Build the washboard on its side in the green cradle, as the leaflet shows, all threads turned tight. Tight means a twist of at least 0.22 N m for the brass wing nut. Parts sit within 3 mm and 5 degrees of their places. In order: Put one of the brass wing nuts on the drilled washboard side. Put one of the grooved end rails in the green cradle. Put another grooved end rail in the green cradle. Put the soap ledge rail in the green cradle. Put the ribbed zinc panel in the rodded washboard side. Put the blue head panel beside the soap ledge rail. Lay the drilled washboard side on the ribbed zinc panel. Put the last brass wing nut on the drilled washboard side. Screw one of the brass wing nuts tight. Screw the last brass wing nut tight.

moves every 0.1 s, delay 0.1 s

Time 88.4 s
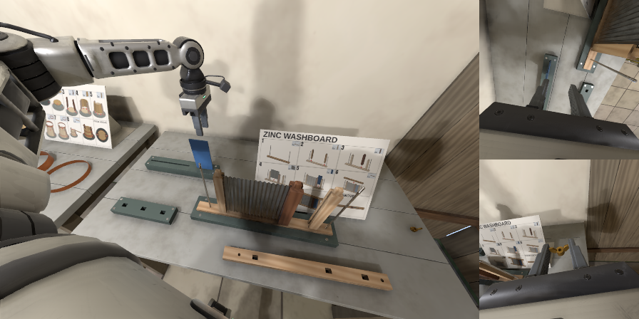C544 R645565290498541591600500502035e619533174 L467580362500600500481500402039e413521315 E524545

L483522518
L489515512
L496507506
L499502502
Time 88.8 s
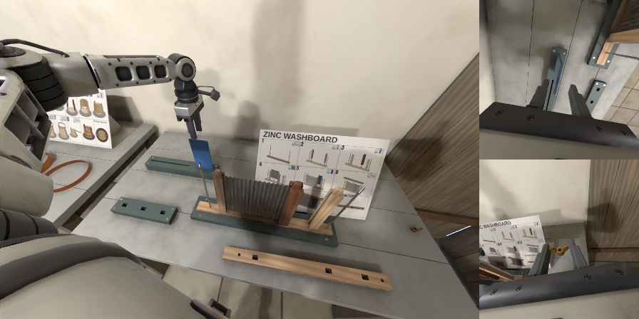C544 R645565290498541591600500502035e619533173 L460589369500600500481500402039e413524315 E524545

hold
hold
L500505500
L500511500
L501515501
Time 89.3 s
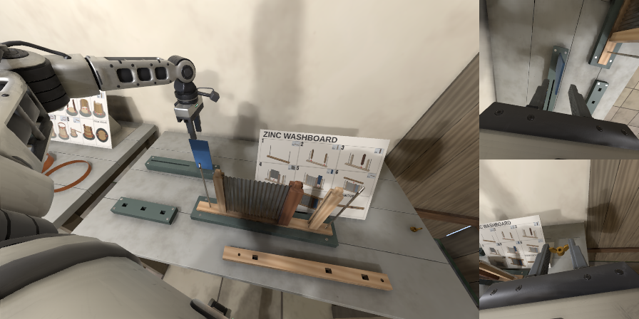C544 R645565290498541591600500502035e619533174 L460590369500600500481500402039e413524315 E524545

L501516501
L500515501
L500515501
L500516501
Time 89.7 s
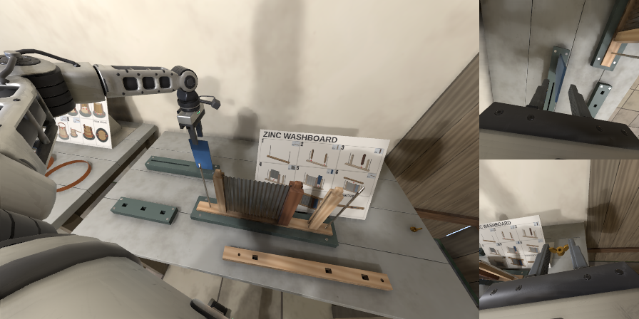C544 R645565290498541591600500502035e619533173 L461596369500600500481500402039e414527316 E524545

L500516501
L500514501
L501512501e504501502
L500508501
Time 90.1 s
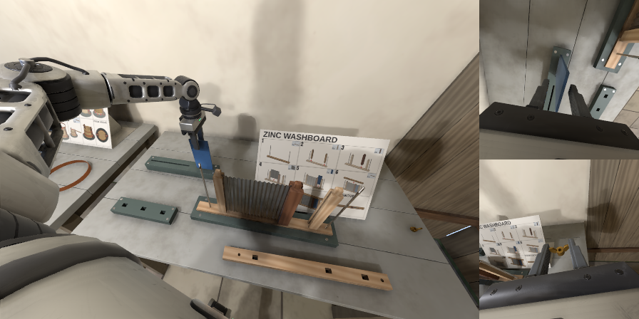C544 R645565290498541591600500502035e619533173 L461603370500600500481500402039e415529317 E524545

hold
L500500499
L500499499500500500461
hold
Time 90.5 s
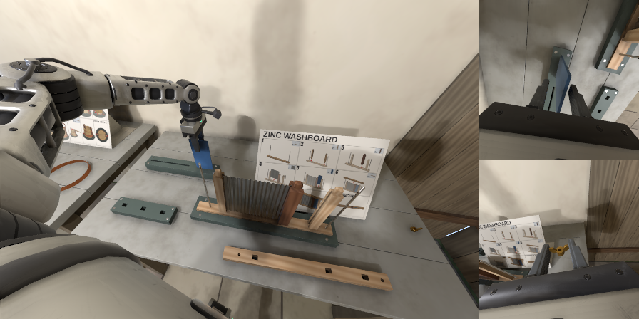C544 R645565290498541591600500502035e619533173 L461605370500600500481500402039e416529317 E524545

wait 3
L500500500
hold
hold
L500492500
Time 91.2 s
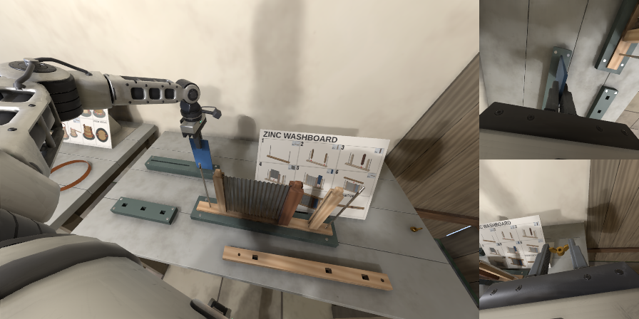C544 R645565290498541591600500502035e619533173 L461605370500600500481500402005e416529317 E524545

L501482500
L501475500
L500473499
L500470495
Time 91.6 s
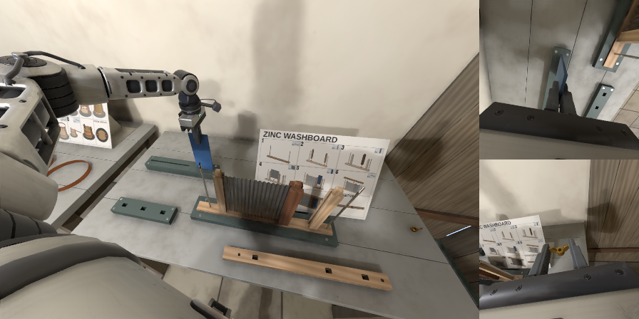C544 R645565290498541591600500502035e619533173 L461597370500600500481500402005e415527317 E524545

L502466490
L503459484e491485493
L504453480e491483492
L504450479e491484491
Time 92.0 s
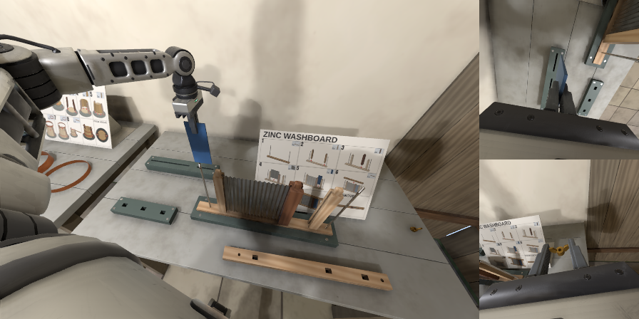C544 R645565290498541591600500502035e619533173 L462581365500600500481501402005e411523314 E524545

L504450478e494483492
L504450478
L505450478
L508453478
